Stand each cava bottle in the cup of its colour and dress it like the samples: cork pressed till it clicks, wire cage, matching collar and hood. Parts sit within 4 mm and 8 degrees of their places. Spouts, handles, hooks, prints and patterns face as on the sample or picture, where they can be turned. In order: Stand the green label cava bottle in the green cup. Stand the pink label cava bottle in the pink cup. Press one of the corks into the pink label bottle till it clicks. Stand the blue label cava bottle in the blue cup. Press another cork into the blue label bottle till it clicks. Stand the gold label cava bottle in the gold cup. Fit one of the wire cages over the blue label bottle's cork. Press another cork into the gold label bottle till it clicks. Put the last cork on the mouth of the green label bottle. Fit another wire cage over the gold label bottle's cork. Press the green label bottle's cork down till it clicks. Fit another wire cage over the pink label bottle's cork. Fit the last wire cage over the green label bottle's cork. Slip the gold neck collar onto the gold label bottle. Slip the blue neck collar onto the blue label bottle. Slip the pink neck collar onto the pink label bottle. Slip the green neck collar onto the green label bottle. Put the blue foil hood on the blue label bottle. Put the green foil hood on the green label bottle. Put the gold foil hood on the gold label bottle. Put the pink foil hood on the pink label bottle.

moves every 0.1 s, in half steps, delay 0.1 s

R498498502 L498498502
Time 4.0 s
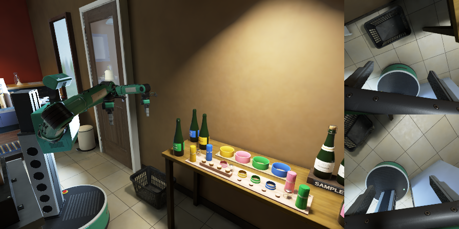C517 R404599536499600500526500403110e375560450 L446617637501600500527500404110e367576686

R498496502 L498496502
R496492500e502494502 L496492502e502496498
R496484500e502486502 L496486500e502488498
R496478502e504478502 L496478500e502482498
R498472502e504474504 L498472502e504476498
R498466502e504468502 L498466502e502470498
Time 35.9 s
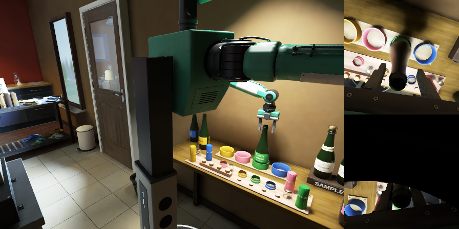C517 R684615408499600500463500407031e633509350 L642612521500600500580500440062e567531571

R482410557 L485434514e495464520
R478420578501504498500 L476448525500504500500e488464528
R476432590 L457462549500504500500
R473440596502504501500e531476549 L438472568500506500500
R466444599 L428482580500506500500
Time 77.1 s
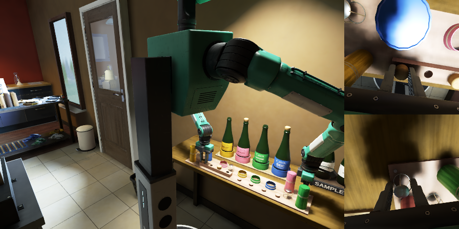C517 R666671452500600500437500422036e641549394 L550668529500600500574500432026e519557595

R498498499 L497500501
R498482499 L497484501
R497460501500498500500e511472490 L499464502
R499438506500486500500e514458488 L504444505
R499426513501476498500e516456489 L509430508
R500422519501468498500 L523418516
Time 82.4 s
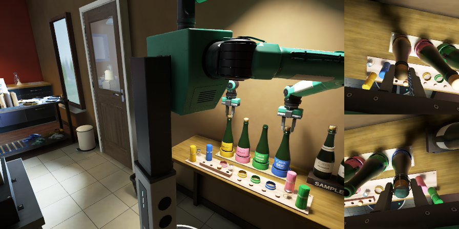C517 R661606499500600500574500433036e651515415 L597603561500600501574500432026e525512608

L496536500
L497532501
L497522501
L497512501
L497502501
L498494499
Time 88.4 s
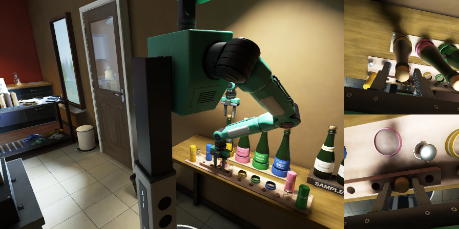C517 R571669508500600499574500433031e622565449 L597602562500600500574500432048e525512608

R498500499500500500490 L476470486500490500500
R499500497500500500490 L458484477498480499500
R499500497502500501490 L443504470496472500500
L434520467495466501503e469516509
Re500496507 L431532470496462500500e466520510
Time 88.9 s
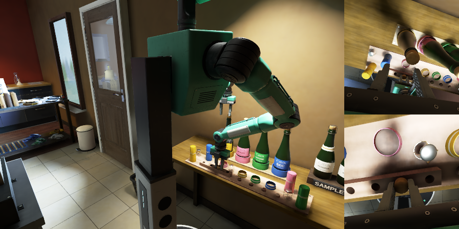C517 R571669508500600500574500433026e622565448 L587599557500600498584499445048e519511610

R498498499 L436542478496462500500
R499482497 L441552485495462501500
R501460498 L444558492495462501500
R510438499 L450560498496462500500
R522426499e535454496 L452564502496462500500e462534501
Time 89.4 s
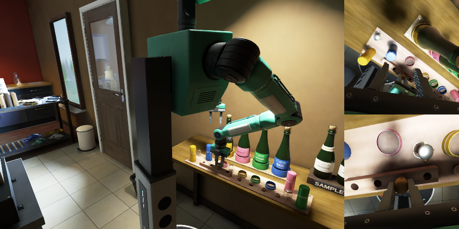C517 R571664508500600500574500433026e624563449 L571613553501600493598497479051e508518613

R541416501e544442494 L455566505496462500500e465532500
R556412504498500499500e546436486 L458566507496462500503
R565412504e546434479 L462568509496462500500
R569412506e544430477 L463568511496462500500
R570414505 L464568513496462500500
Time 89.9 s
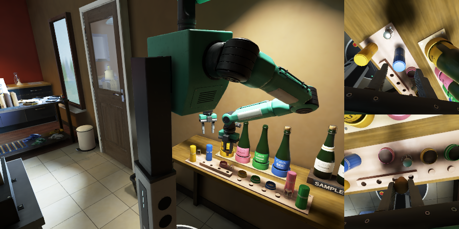C517 R585641509500600500574500432026e635547445 L560631556504599489599497515054e497528613

R571414506 L466568514496462500500
R571416506 L466568514496464500500
R573416507 L466568514496464500500
R573416507e524436475 L467564515496464500500
R573420507 L471558513496466500500
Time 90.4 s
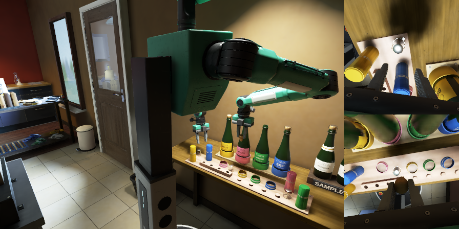C517 R604618512500600500574500432026e645531437 L551651561508599487588499548054e488537610

R576422509 L478544510498474499500
R580424511 L484530507498484499500
R583432513 L493514503500492500500
R583440517e506464490
R576454518e503472499
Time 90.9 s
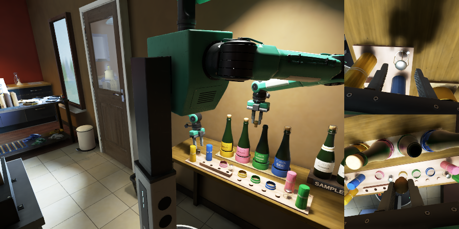C517 R626598515499600500574500432026e649517430 L547660563511599486578500563054e484542608

R562468517e499486509
R547482515e498494511 L498498496
R532492510501500498500
R515498502
hold
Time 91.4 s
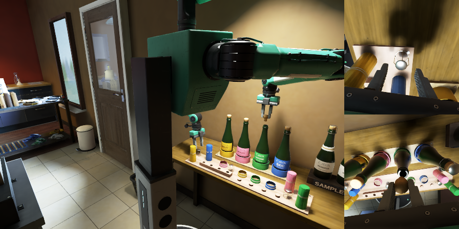C517 R640592520500600500574500432026e649512431 L547660563511599486578500562054e484543608

hold
hold
R499498497
hold
L500498496
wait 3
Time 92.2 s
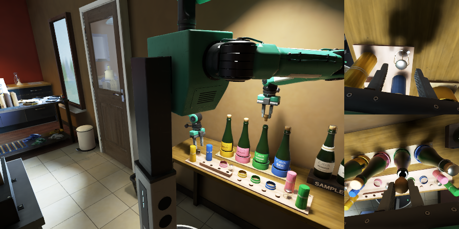C517 R640592520500600500574500432026e649512431 L547660563511599487578500562054e484543608

R500510496 L499514497e497516493
R500522496 L497532498500498500500e495534485
R499526495 L497542498e500536484
R500522496 L499540497501498498500e502534485
R500516496 L501532498e499530486
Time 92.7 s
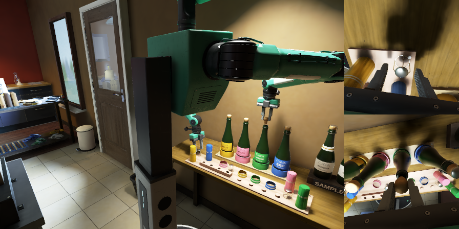C517 R640597519500600500574500432026e649514431 L547667563511599487577500563054e483548606

R499510497 L498522499500500500480e497522489
R499508497 L499510497500500500500
R498510496 L499504497
R499514497 L499504497
R499516497
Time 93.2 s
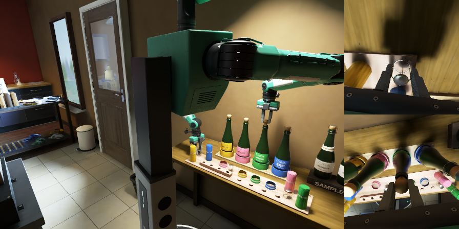C517 R640600519500600500574500432026e649517431 L547671563511598486577500564036e482552604

R498518499 L499504497500500500497
R498520499
R499520497
R499526497 L499500497
R499530497 L501482498
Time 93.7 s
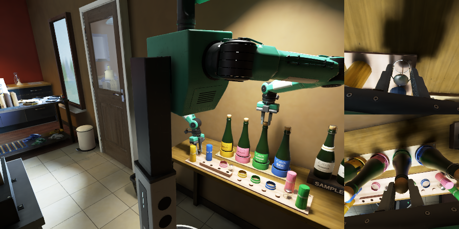C517 R640603519500600501574500432026e648519432 L547671563511598486577500564036e482553604

R500534496 L504460500500502500500
L513436501500514500500
R499532495 L522422499500526500500
R499524495 L530416497500534500500e515454521
R499514495 L533418496499538502500
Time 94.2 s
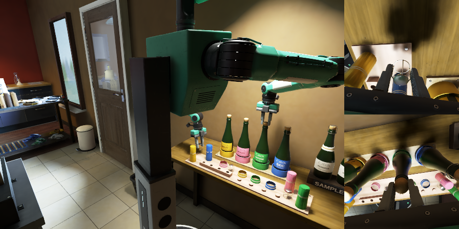C517 R640603519501600500574500432026e648519432 L549657563510598485585499553036e481546607

R499504495 L537418497499538502500
R499496495 L535418496500538500500
L534416495500538500500
R498496496 L534418495500538500500e529464510
L536418494500538500500e534464509
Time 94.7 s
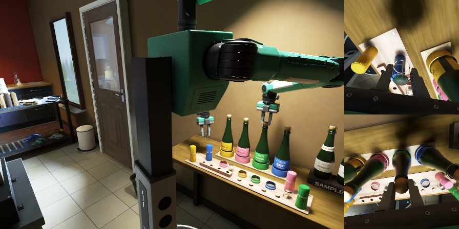C517 R640603519500600500574500432026e649519432 L559635562504598483598500520036e485536611

L537420497500538500500e535468507
R499498497 L538420495500538500500e536470506
L538420495500538500500
L542422497500538500500
L543426495499536502500
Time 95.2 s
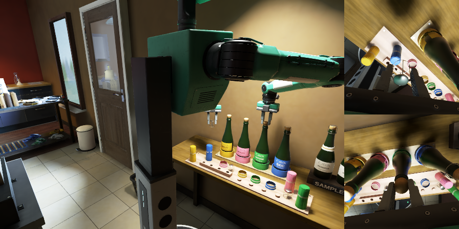C517 R640603519500600500574500432026e648519432 L569613562498598483599499484036e493526613

L547424496500536500500
L551428496502538501500
L559434496500538500500e568474492
L563444496500538500500e573476488
L566458495500534500500e572480485
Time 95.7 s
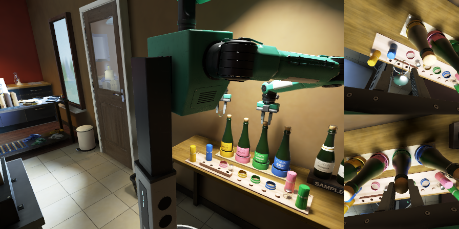C517 R640603519500600500574500432026e648519432 L583595561492598485587500451036e506520613

L564472494500530500500e570492481
L549488497500522500500e555502482
L532496498500516500500e539504486
L514500497
L504500498501502498500
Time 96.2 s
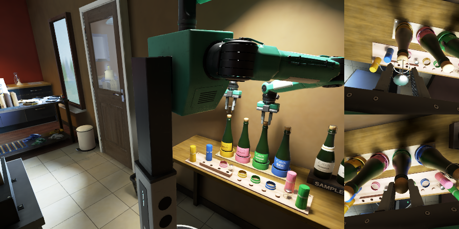C517 R640603519500600500574500432026e648519432 L597590561488598487574500432036e521517609

hold
hold
R499492497
R499490497
R499496497
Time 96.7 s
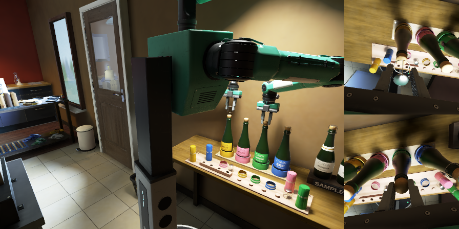C517 R640602519500600500574500432026e649518432 L597590561488599487574500432036e521517609

R497506498500500500519
R498508499
R499506497
R499502497
hold
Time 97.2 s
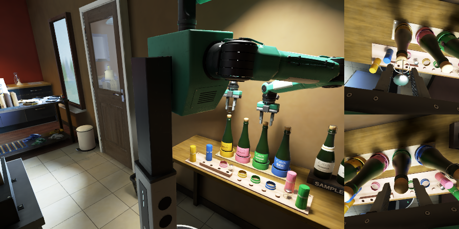C517 R640603519500600500574500432045e648519432 L597590561489599487574500432036e521517609

hold
hold
R498488496e501490503
R498478496
R499476497
R498480499
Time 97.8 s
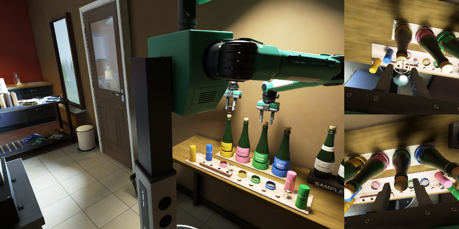C517 R640601519500600500574500432045e649517432 L597590561489599487574500432036e521517609

R498488499
hold
R499498497
R499498497500500500468
hold
hold
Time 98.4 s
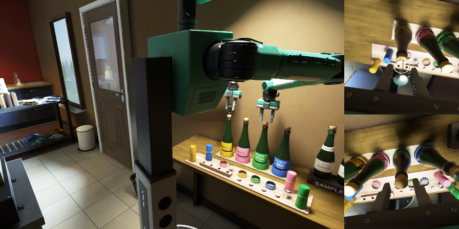C517 R640599519500600500574500432043e649516431 L597590561489599487574500432036e521517609

hold
hold
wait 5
R498502496
R498506496
R499514497
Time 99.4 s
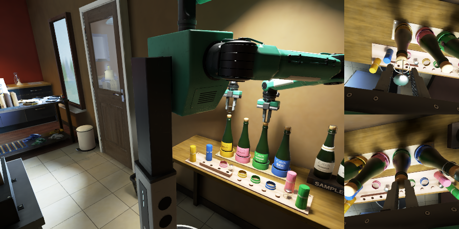C517 R640599519500600500574500432013e649516431 L597590561489599487574500432036e521517609

R498524499
R499536497
R499548497
R499554497
hold
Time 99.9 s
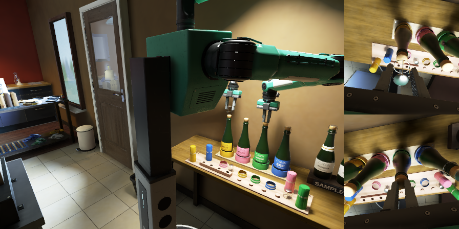C517 R640600519501600501574500432013e649517432 L596590560489599487574500432036e522517609

R499546497
R499532497
R499516497e499502502
R499502497e500496504
R498496496500500500532e501492498
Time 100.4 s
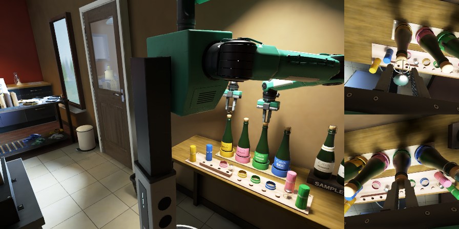C517 R640600519500600500574500432013e649517432 L597590561488598487574500432036e522517609

R496494495e500498500
hold
hold
hold
hold
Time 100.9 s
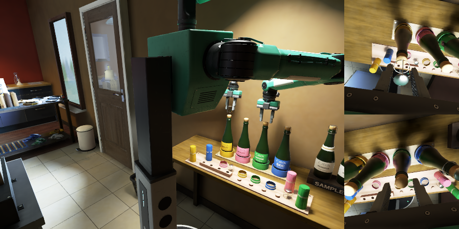C517 R640599519500600500574500432045e649516431 L597590561489599487574500432036e521517609

hold
hold
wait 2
R499504497
R499514497
R498518499
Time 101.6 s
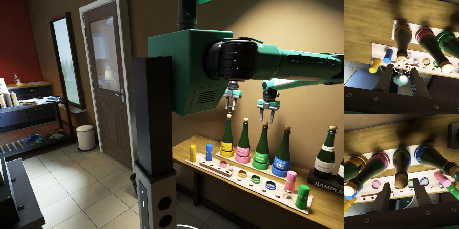C517 R640599519500600500574500432045e649516431 L597590561489599487574500432036e521517609

R498514499
R499508497
R499504497
hold
hold
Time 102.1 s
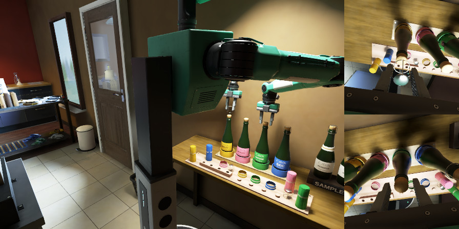C517 R640603519500600500574500432045e648518432 L597590561489599487574500432036e521517609

R499498497500500500460
R499498497500500500460
R497498498500500500460
R497498498500500500473
hold
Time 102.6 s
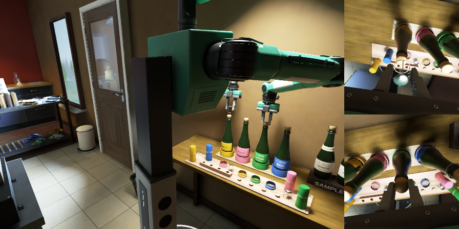C517 R640603519500600500574500432026e648518432 L597590561489599487574500432036e521517609

R499498497
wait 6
R499496497
hold
R498494499
hold
hold
hold
R497496498500500500532 L497514498
R497498498500500500523 L497530498500502500500
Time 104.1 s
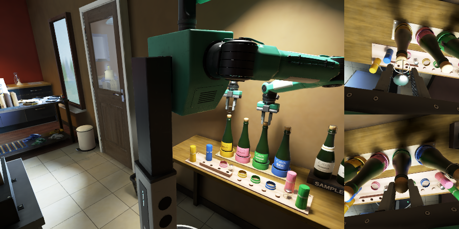C517 R640603519500600500574500432026e648518432 L597590561489599487574500432036e521517609

L497538498
L498534499
L498528499
L499524497
L499522497
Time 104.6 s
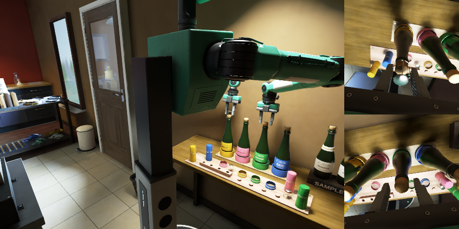C517 R640603519499600500574500432048e648518432 L597600561488598487573500432036e522521608

L498522499
L497520498
L498518496
L499510497
hold
